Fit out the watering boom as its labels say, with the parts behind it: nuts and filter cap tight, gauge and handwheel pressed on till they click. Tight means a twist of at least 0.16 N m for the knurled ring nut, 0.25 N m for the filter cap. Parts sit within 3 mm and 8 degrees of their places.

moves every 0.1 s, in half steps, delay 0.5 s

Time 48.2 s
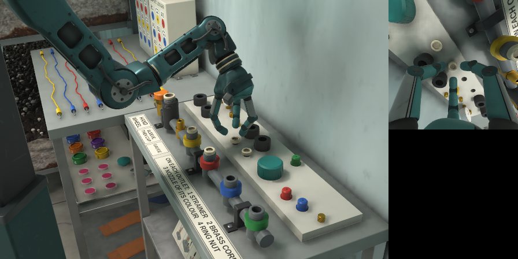C528 R514636495500600499426501568034t500475653i522513652m478512653e448592472

R500522500
R500528500
R500526500
R500522500
R500514500
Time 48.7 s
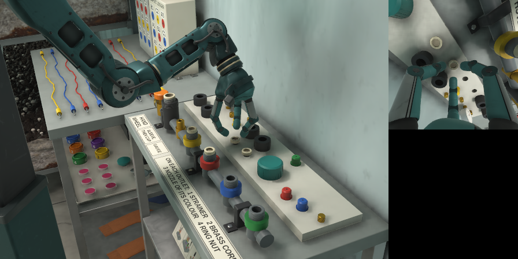C528 R515637496500600500426500568034t500475653i522513652m478512653e447592472

R500506500502500500500
hold
hold
Rt500503500i498499500m502499500
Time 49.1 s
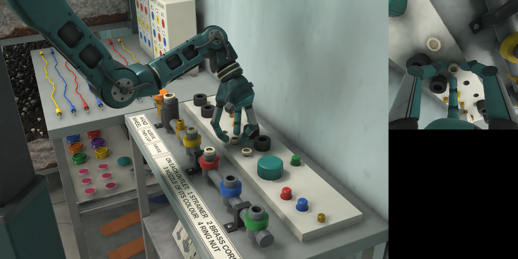C528 R515643496500600499426500568034t500475653i522513652m478512653e447592472

Rt500505500i496498500m504498500
Rt500505500m504497500
Rt500504500i496498500m504498500
Rt500503499i496498499m504498499
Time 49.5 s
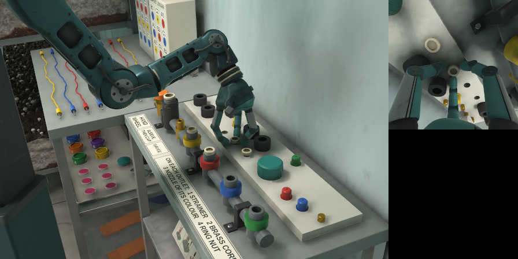C528 R515644496500600500426500568034t500475652i522513652m479512652e447593471

Rt500508496i490494495m510494495
Rt500513494i485491492m516491491
hold
hold
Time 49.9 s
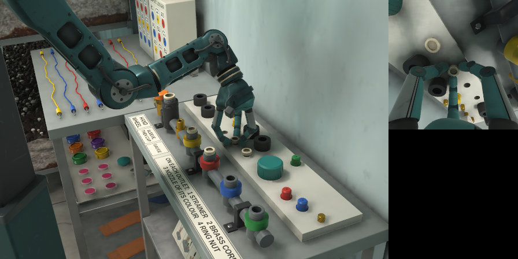C528 R515644496500600500426500568024t500480652i518511652m482510652e447593471

R500494500
R500486500
R500476500
R500470498
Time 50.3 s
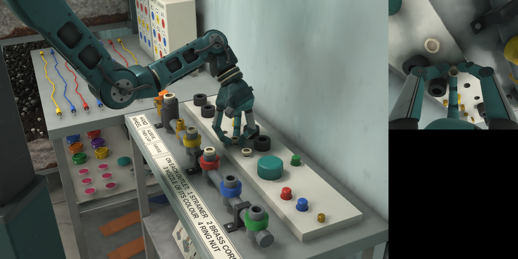C528 R515644496500600500426500568019t500482651i516509651m485509651e447593471

R498466484
R496464466
R491466438
R489466416
